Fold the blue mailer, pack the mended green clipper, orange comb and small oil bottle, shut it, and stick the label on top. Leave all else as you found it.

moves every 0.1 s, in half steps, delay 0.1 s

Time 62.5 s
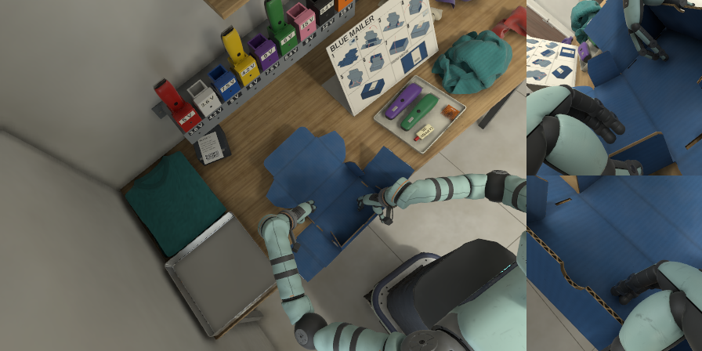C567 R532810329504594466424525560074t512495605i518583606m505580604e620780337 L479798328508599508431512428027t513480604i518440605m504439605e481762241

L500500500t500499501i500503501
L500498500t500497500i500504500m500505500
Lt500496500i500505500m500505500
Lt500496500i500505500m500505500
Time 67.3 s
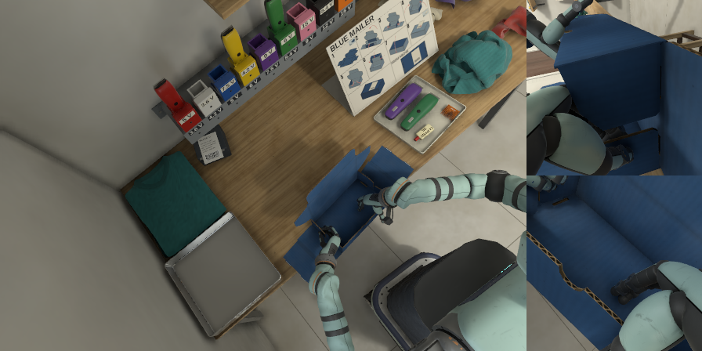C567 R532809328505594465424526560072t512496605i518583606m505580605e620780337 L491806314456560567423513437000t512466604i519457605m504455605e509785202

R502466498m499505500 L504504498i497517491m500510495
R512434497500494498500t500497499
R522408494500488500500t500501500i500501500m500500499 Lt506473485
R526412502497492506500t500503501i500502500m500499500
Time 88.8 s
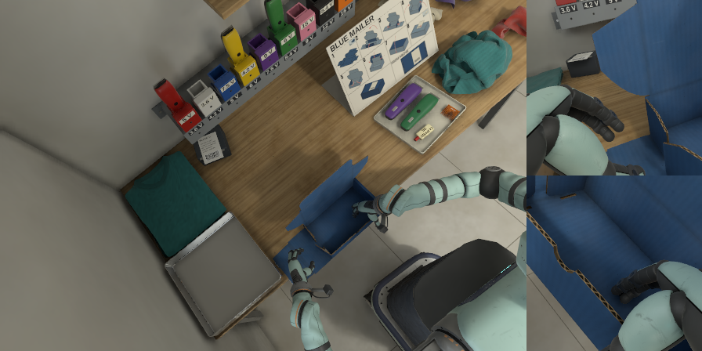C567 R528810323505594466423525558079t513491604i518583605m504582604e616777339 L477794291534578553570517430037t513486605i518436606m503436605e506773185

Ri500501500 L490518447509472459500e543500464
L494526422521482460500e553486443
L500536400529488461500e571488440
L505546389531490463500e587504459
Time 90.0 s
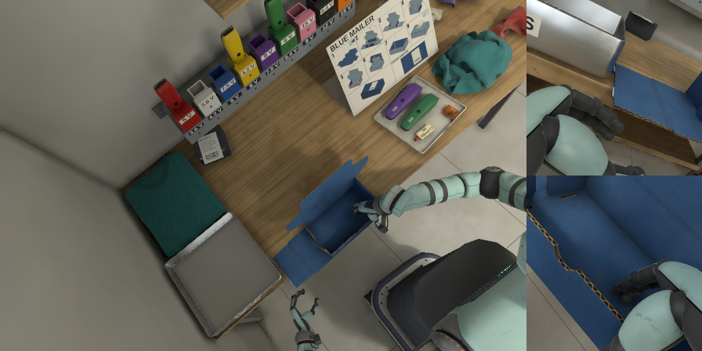C567 R528810323505594466423525558079t513491604i518584605m504583604e616777339 L476818264550537578586488450039t513486605i518435606m503435605e532781179

L483498536i500499500
L493496517
L500480506
L503462508
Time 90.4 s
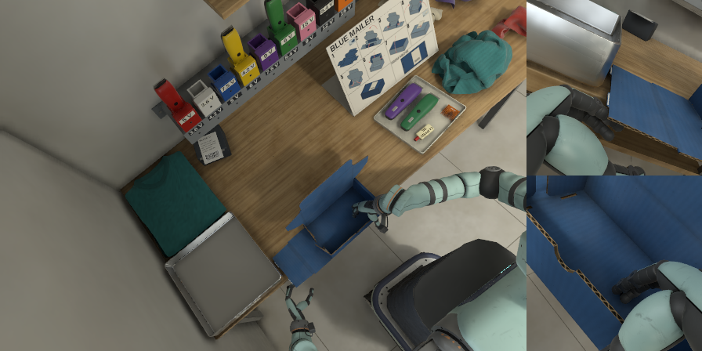C567 R528810323505594466423525558080t513491604i518584605m504582604e616777339 L472818271550537578586488450039t513487605i518435606m503435605e527783183

L503446512
L505436516
L508430519500504502500i500500499
L512428525502512506500
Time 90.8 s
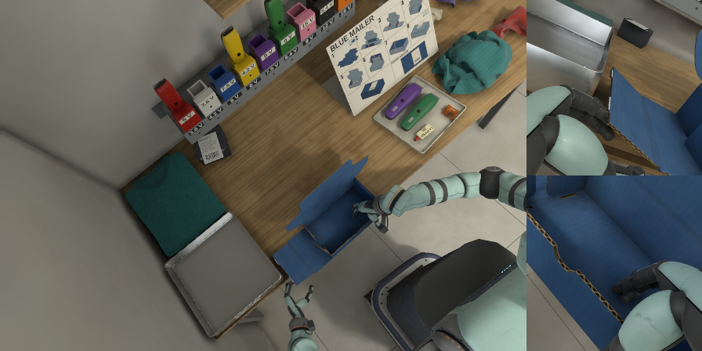C567 R528810323505594466423525558080t513491604i518584605m504583604e616777339 L473807273550538578586488450039t513487605i518435606m503435605e524778178

L517432531505522514500
L519436537508530519500i500499500m500499500
L517450535510536523500i501499500
L510468527510540527500t500501500
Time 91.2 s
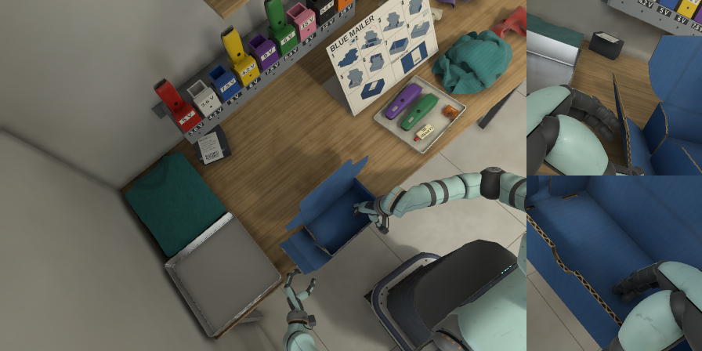C567 R528810322505594467423524559080t514489603i518584605m504585603e616777339 L477793279558541571578498438039t513487605i517435605m503435605e516774177

L506480522510542529500
L505484518513544531500i501498501
L505486516513544531500i500498501
L507488517511542531500t500502500i500498501m500499500
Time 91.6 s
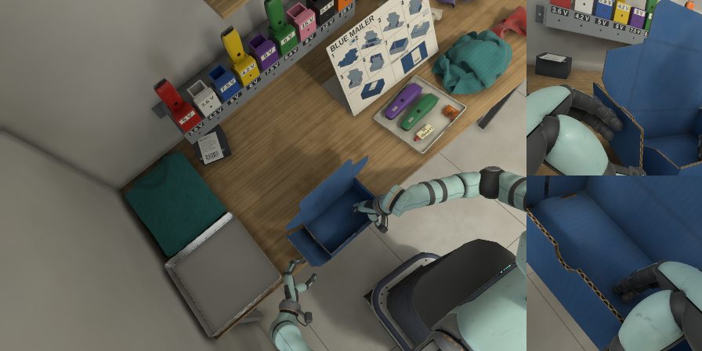C567 R528810323505594466423525558080t513491604i518584605m504583604e616777339 L478788283568549555553519417040t512487605i518434605m503434605e508775185

L514490527515536533500
L523496534519528535500i500498500m500498500
L536500543525518536500t500502500i500497500m500498500
L546502550531510538500t500501500e542548543
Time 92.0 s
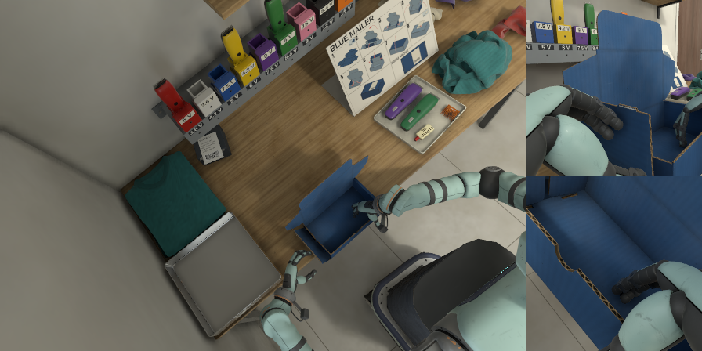C567 R528810323505594466423525558080t513491604i518584605m504583604e616777339 L481787288567561542522538410043t512489605i518433606m503433605e503777194

L542506547531510540500t500503500i500495500m500497500e542546543
L531510536526514544500t500502500i500497500m500498500e527530538
L520512526520514547500t500503500i500495499m500497500
L514512525514512547500i500497499
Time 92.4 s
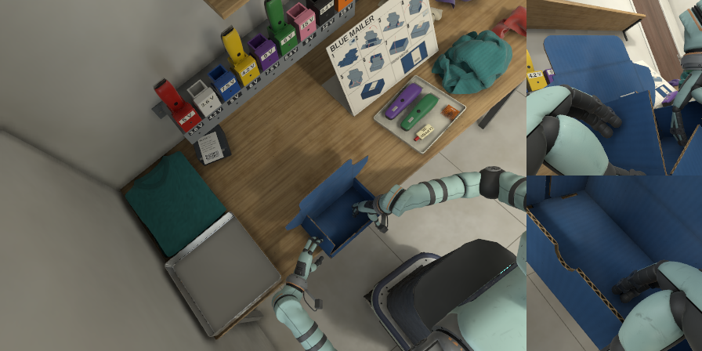C567 R528810323505594466423525558080t513491604i518584605m505583604e616777339 L489789298551569551498561421049t512491605i518428606m503430605e510786203

L512516525508508549500
L508518525504506554500t500499500i500501500m500501500
L506522524506504554500t501496500i500504501
L504524522510504551500t501491499i499508500m500503499
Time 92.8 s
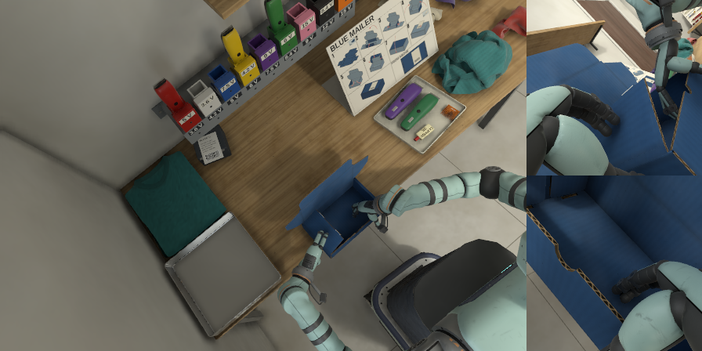C567 R528810323505594466423525558080t513491604i518584605m504583604e616777339 L491793303526580555468560427052t512492605i518426605m503429605e512788208

L501516514507502536500t501486498i499511500m500505499
Lt500502500i500502500m500501500
hold
Lt499507500
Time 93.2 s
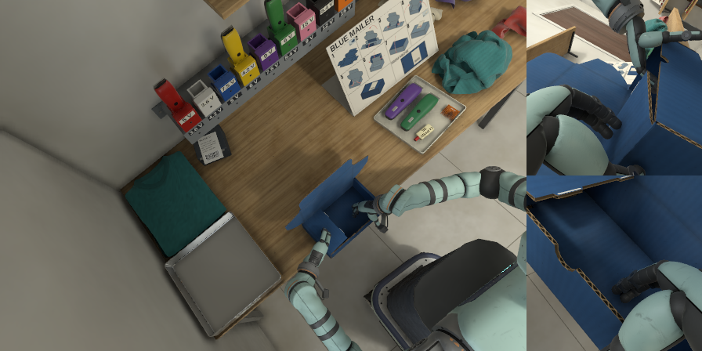C567 R528810323505594466423525558080t513491604i518584605m505583604e616777339 L490797306506581559452554431041t513486604i517432605m503433605e516791210

Lt500504500m500499500
L500500502t500501500i500501500
L499510510499504518500t500499500
L496524520499508538500t500497500i500502500m500502500e508508523
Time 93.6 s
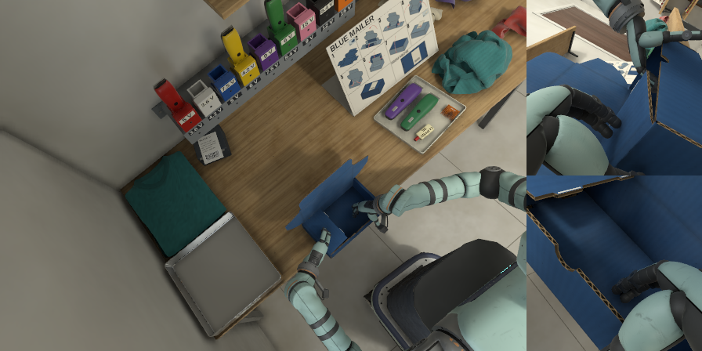C567 R528810323505594466423525558080t513491604i518584605m504583604e616777339 L490797306506581558452554430048t512492604i518430605m503431605e516791210

L496530520496510545500t500496500m500501500e508508523
L497526514492510545500t500492500i500505500m500502500e503504516
L499522508488510543500e499502508
L498522504485508539500t500494500i500506500m500503500e499500506
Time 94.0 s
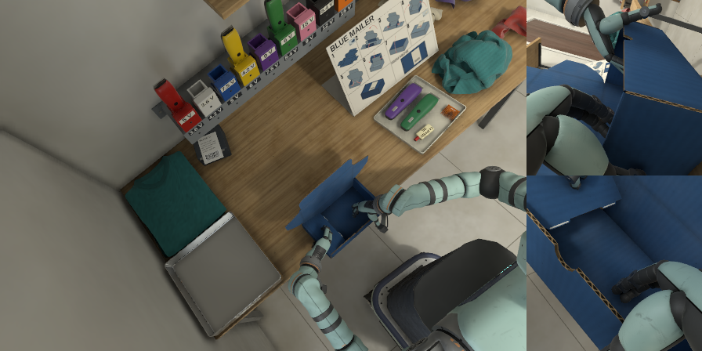C567 R528810323505594466423525558080t513491604i518584605m505583604e616777339 L488802309485581557434534433044t513488604i518431605m503432605e518792214

L496518502488506525500t501495500i500506500m500503500
L492512503495504510500i500506500m500504500
L490510501498504504500t500496499i500506499
L490508501498504502500t500495499i500507499m500504499
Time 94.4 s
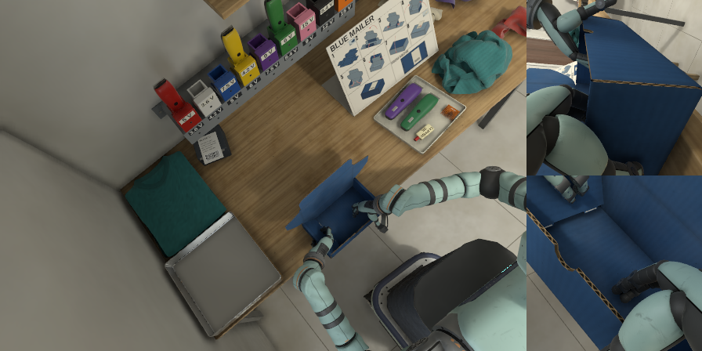C567 R528810323505594466423525558080t513491604i518584605m505583604e616777339 L487807310472581552425515435034t513482604i517435605m503435605e517792215

L492506501498504500500t500494498i500507499m500504499
L494502500t500494499i500507500m500504500
L494500499500502500500t500494499i500507499m500503500
Lt500494499i500507499m500504500
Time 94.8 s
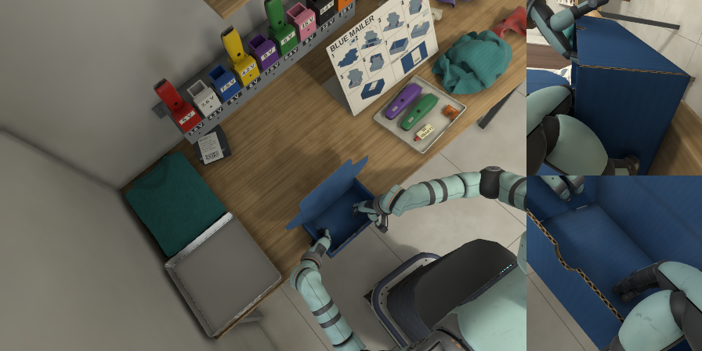C567 R528810323505594466423525558080t513491604i518584605m505583604e616777339 L486808310473581552423514437024t513476603i518440605m503440604e515791216

L496500498t500493499i500509498m500505499
L496500496t500492498i500511498
Lt501492498i499512498m501506499
L496498498t501491497i499513497m501507498
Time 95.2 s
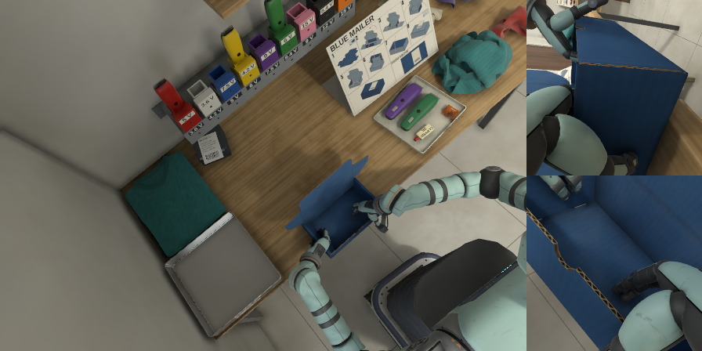C567 R528810323505594466423525558080t513491604i518584605m505583604e616777339 L485808309473581552423514438019t513473603i518440605m503441605e515791215

L496496498t501490497
L496494498t501489497i500514497
L498490498t501489496i500515496m500507498
L498486498t500488496m500508498
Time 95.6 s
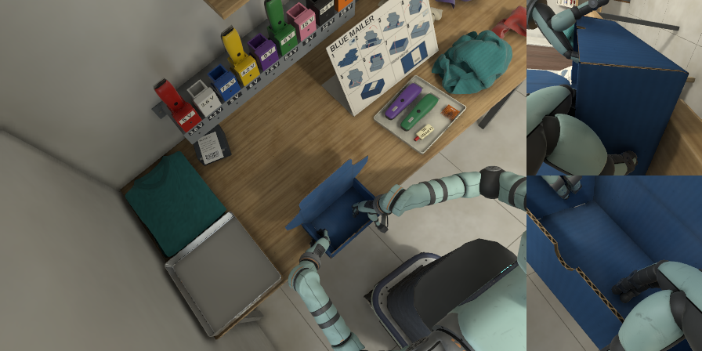C567 R528810323505594466423525558080t513491604i518584605m505583604e616777339 L485808309473581552423514438018t514472603i518441605m504441605e514791215

L498486498t500487495i499516495m500508497
L498488498t500484494i498518494m500510497
Lt500483493
Lt500482493i499518494
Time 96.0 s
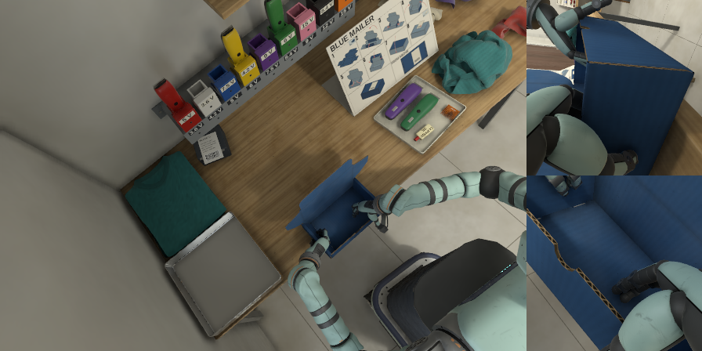C567 R528810323505594466423525558079t513491604i518584605m505583604e616777339 L485806309473581552423514438017t514472603i518442605m504443605e514791215

Lt501481493i499519494
Lt501480491m500510496
Lt501479491i499520493
hold
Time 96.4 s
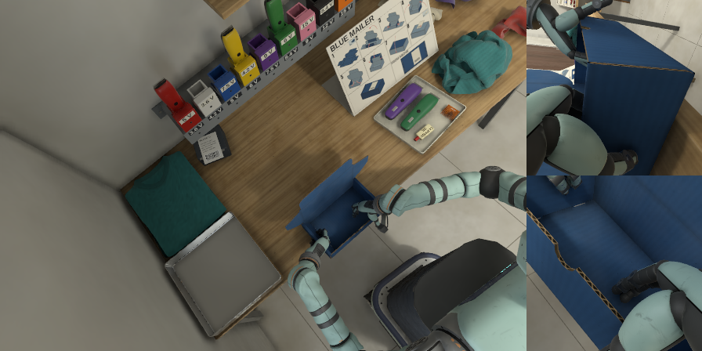C567 R528810323505594466423525558079t513491604i518584605m505583604e616777339 L485806309473581552423514438016t514471603i518443605m504443605e514790215

Lt501478490i499521492m500511496
hold
L498498498
L498504498
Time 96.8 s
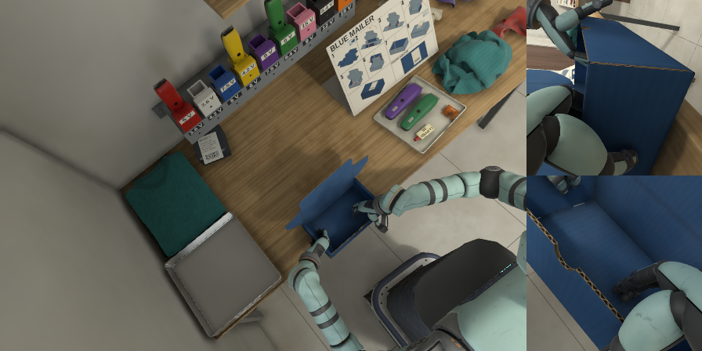C567 R528810323505594466423525558079t513491604i518584605m505583604e616777339 L485806309473581552423514438015t514471603i518443605m504444605e514790215

L500508498
L500512498
L500518500
L498522500
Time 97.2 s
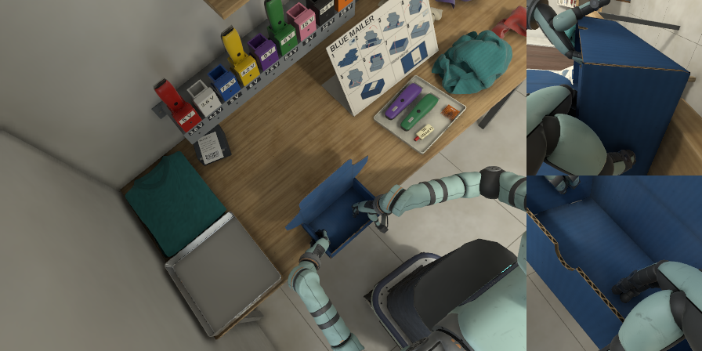C567 R528810323505594466423525558079t513492604i518584605m505583603e616777339 L485807309473581552423514438012t513470603i516446604m503446604e514791215

L498524500t504478490i501517494
L498526500
L496524502
hold
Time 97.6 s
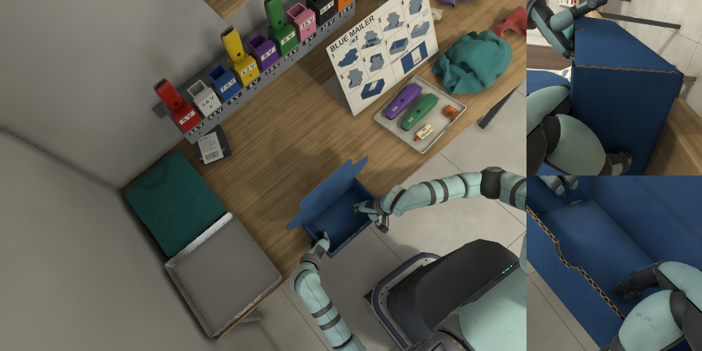C567 R528810323505594466423525558079t513492604i518584605m505584603e616777339 L485808309473580553423515438012t509470602i517445605m503445605e515791215

hold
L496514502e507504507
L496506502
L496500502
L498494502
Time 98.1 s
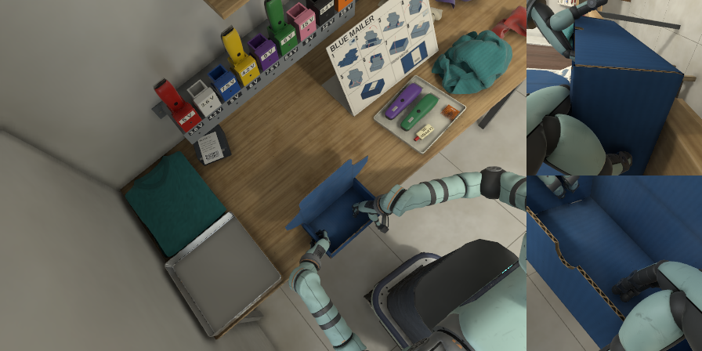C567 R528810323505594466423525558079t513492604i518584605m505584603e616777339 L485808309473581552423515438012t510469602i518445605m503445605e515791215

L500488502
L502484502t503480492i498514495m500508498
L504484502t503479490m500507498
Lt503478489i499513494
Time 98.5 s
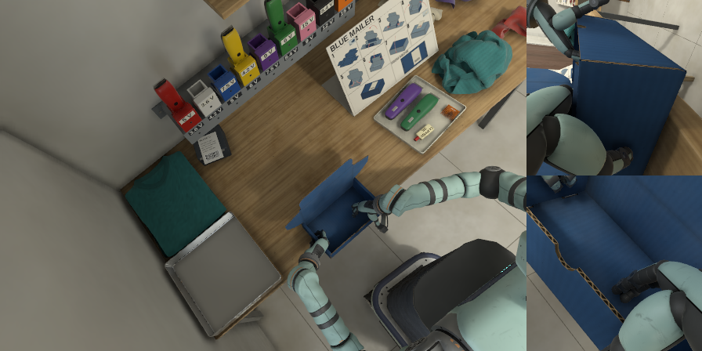C567 R528810323505594466423525558080t513491604i518584605m505583603e616777339 L484807309473581552423514438004t512467602i518451604m504449604e514791215

Lt503476488i500515494m501509497
hold
hold
L502496500
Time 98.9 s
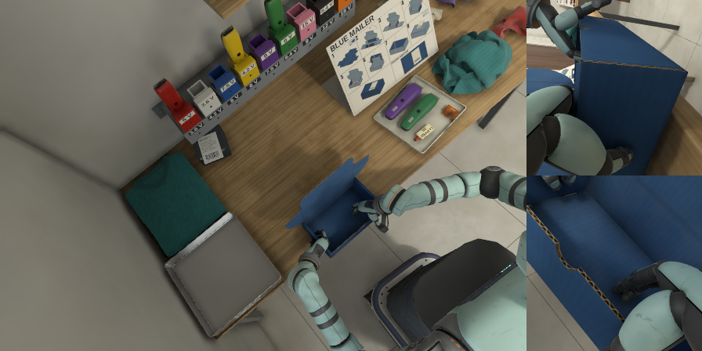C567 R528810323504594466423525558080t512491604i518584605m505583603e616777339 L484806309473581552423514438003t512467603i521452604m504450605e514791215

L502502500
L502510500
L504514500t501478489i496512495m499508496
L504516500t502475487i496513494
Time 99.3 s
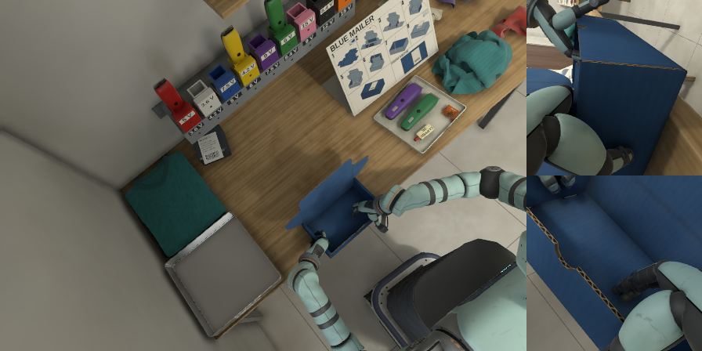C567 R528810323505594466423525558080t513491604i518584605m505583603e616777339 L484808309473581552423515438003t512467603i521452604m504450605e514791215

L502522502
L502526502i497514494m501509496
L500526504t507477489i498516493
hold
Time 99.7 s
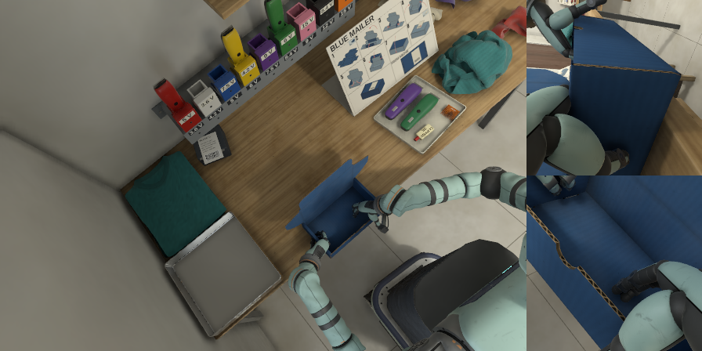C567 R528810323505594466423525558079t513492604i518584605m505584603e616777339 L485809309473581552424515437003t508467602i517452604m503450605e515791215

hold
Li493513493
L498520502
R500506500 L498512502
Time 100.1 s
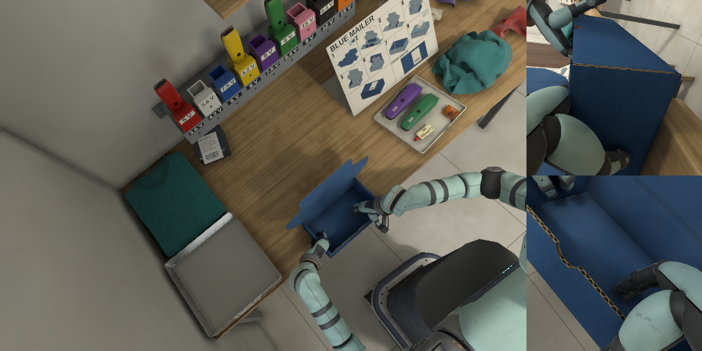C567 R528810323505594466423525558079t513492604i518584605m505584603e616777339 L485809309473581551424515437003t508468602i521453604m504451604e515791215

R500502500 L498500504i498515493
R502502500
R502502500 L498500504502502502500
hold
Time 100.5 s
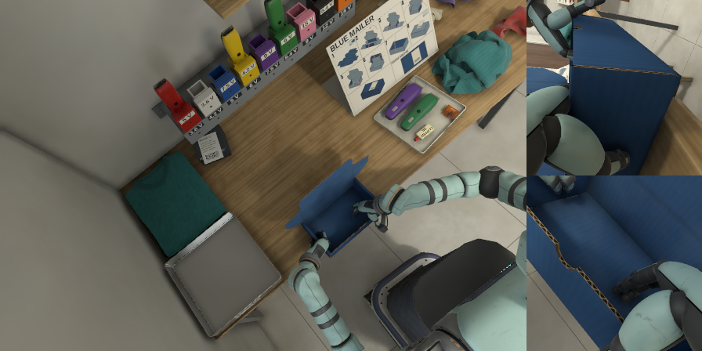C567 R528809323506594466423526558079t513492604i518584605m504584604e616777339 L484809309473582551424514437003t508468602i514452604m504451605e514791215

hold
B501500500
B509501500
Lt507476489 B524502500
R498504504 Lt506479490i502514493m500508496 B538503500
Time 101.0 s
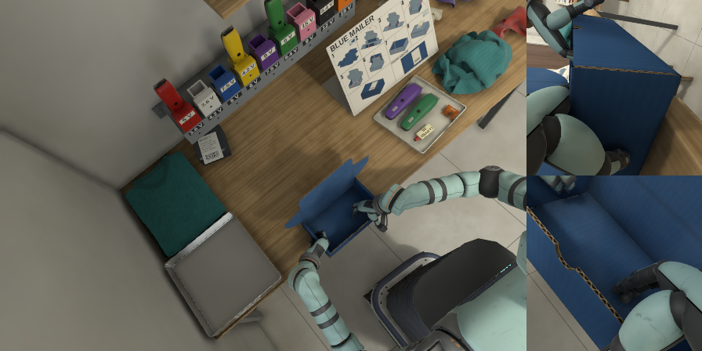C567 R528809323506594466423526558079t513492604i518584605m504584605e614777340 L484809310473581551423514437003t508468602i514452604m504451605e513791216

Lt505484494i503511496m500506497 B546503500
B545503500
Lt505483493i502512495 B536502500
Lt505480491i499513494m500508496 B520501499
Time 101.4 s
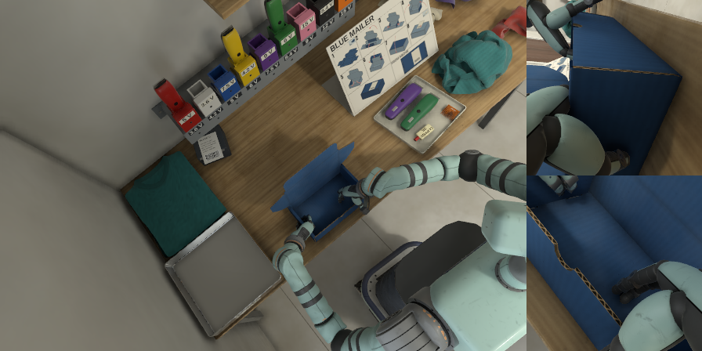C567 R515809339506593465423527558080t513491604i518584605m504582605e603776355 L472809325473581551423514437004t508468602i517452604m504450605e502791230

Lt506477489i498514493
Lt506476489i499515493m500509496
hold
hold
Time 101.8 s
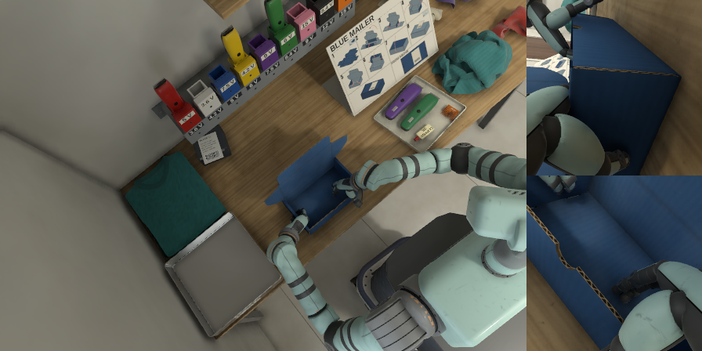C567 R513809342506594466423526558080t513492604i518584605m504585605e600777359 L469809329473581552423514437003t508468602i516452604m504451605e499791234

hold
hold
hold
R500498500500500500500 L500498500500500500500
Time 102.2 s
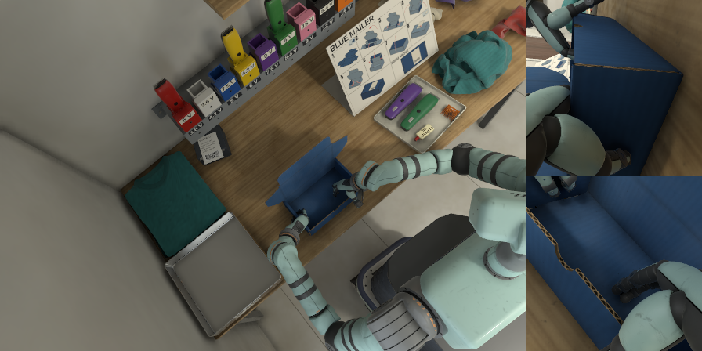C567 R513809342506594465423526558079t513492604i518584605m504583605e600776359 L469809329472581552423514437003t509468603i522453604m505451605e499791234

hold
hold
hold
hold
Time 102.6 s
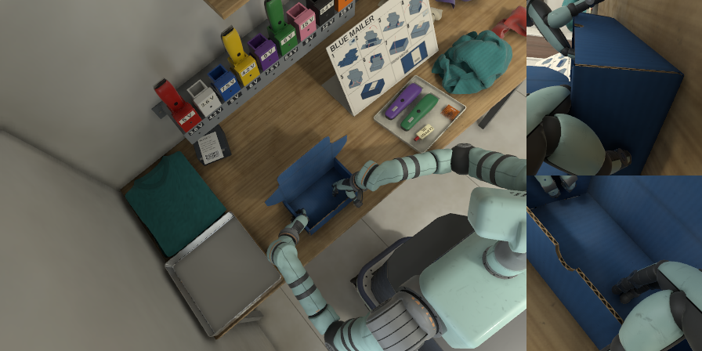C567 R513809342506594466423526558079t513492604i518584605m504584605e600776359 L469808329472581552424514437003t509468603i522453604m505451605e499791234

L502496500500500500500
hold
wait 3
R504508500 Lt503486494i495509496m500505498
R504516500 Lt500499500i499501500m500501500
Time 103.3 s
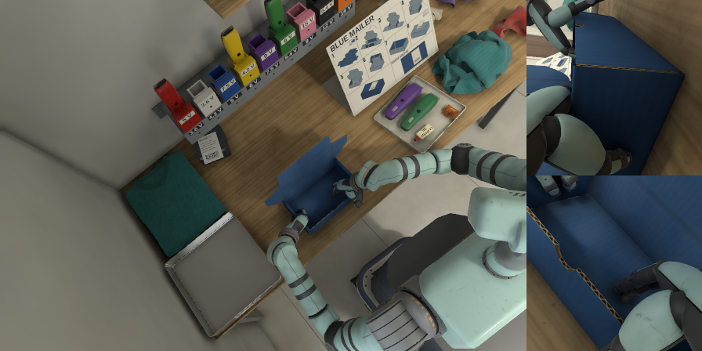C567 R513809342506594466423526558079t513492604i518584605m504584605e600776359 L469808329472581552424514437003t509468603i522453604m505451605e499791234

R504516500 L504494498t500501500i501499500m500499500
L504486498i501500500
L506468496500502500500t500500499i501500499m500499499
L505448494500504500500t500499500
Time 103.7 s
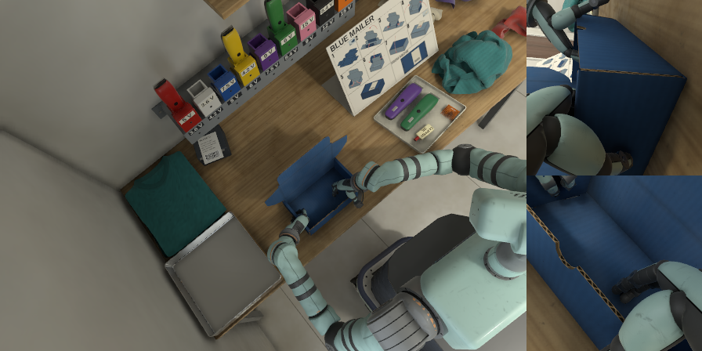C567 R512810343504594467423524559079t513492604i518584605m504583604e601777358 L469807329472581552424514437007t509470603i522452605m505449605e499791234

L507428493500504500500t501505500i501495500m500495500
L507416491500502498500t502505500i500494500m500496500e455474494
L500428494496492480500t503512501i498489501m499491501e460476499
L490448499495482462500t502505501i497496501m499498500e466478505
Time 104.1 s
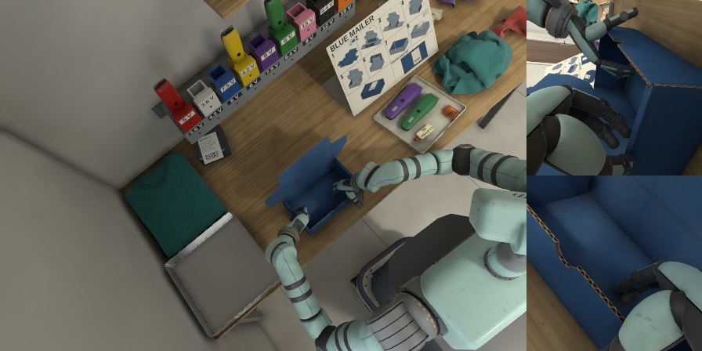C567 R512810343504594467423524559079t513491604i518584605m505583604e601777358 L471793327474581552422514438014t510474603i523448604m505446605e491786232

L480460498494476454500t502507501i497493501m499494500e470480502
L472466496494474450500t501502500i497498500m499498500e472480498
L463470495492472449500t501504500i498495500m500495500e474480498
L457474496492470447500t500502500i498498500m500498500
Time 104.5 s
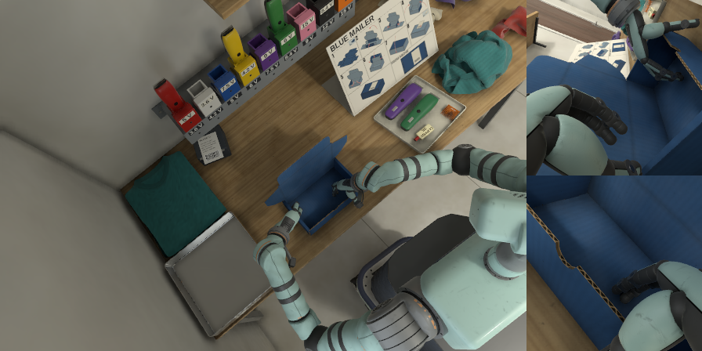C567 R512810343504594467423524559079t513491604i518584605m505582604e601777358 L467784326494589545442534426028t512481604i520440605m504440605e484781232

L455478496494470446500t500504500i499496500m500497500
L455482496494472448500m500498500
L456486500492472449500t500503500i500497500m500497500
L456490504492472451500t500503500i500498500
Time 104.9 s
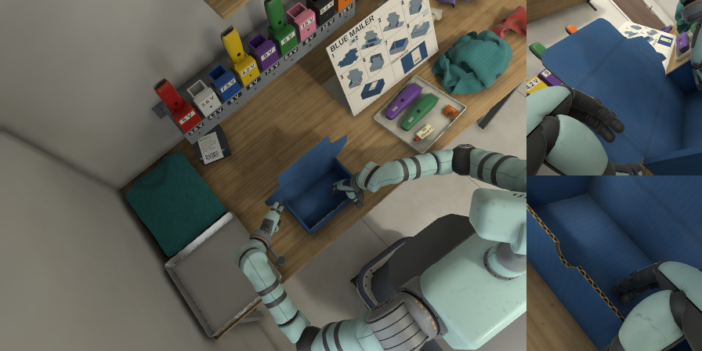C567 R512810343504594467423524559079t513491604i518584605m505582604e601777358 L458779324521588542477546414035t512484604i518437605m504437605e479777231

L461494511492470451500i500498500m500498500
L461498517492470449500t500502500i500498500m500498500
L456498530494470448500
L451500538494470450500t500501500m500497500
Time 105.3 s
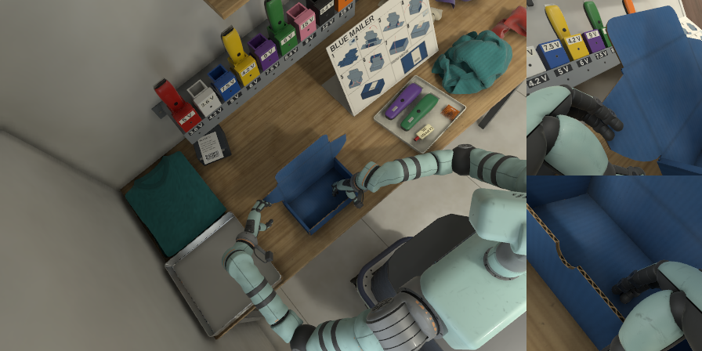C567 R512810343504594467423524559079t513491604i518584605m505582604e601777358 L450778326545578544514542410039t512487604i518434605m504435605e476774233

L449500544492472451500i500499500
L453500542492472449500t500502500i500497500
L467500533492472451500i500498500e494498529
L486502525493474458500i500499500e503504514
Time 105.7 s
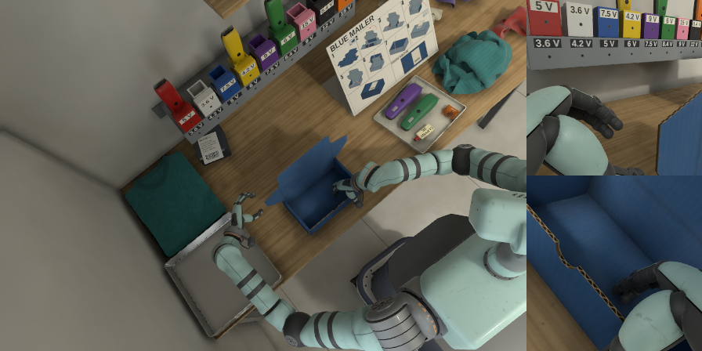C567 R512810343504594467423524559079t513491604i518584605m505582604e601777358 L439777335563558552547524415042t512488604i518433605m504432605e472771242

L517500531496484476500e510510505
L545498536499494492500
L548500520
L536498497
